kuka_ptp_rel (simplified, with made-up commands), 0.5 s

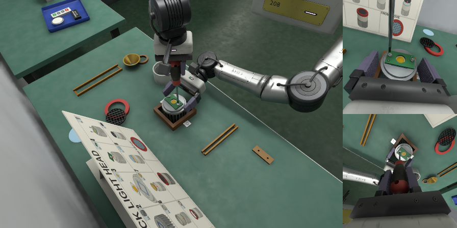R joints 108 35 -100 92 105 -90 -159, 561 -174 1071, 0 0 -100, 56 -83 0, 32. L joints 66 -7 -98 85 -9 -83 -85, 540 -196 890, 95 -17 -26, -18 -98 0, 94. Torso joints 281. Base. Camera 940 120 1537, -43 -37 -82, -57 82 -7

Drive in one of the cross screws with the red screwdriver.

R: GRIP(0.0)
L: PTP_REL {A1 0.07, A2 -0.15, A3 0.14, A4 -1.09, A5 0.09, A6 0.95, A7 0.01}
L: GRIP(54.0)
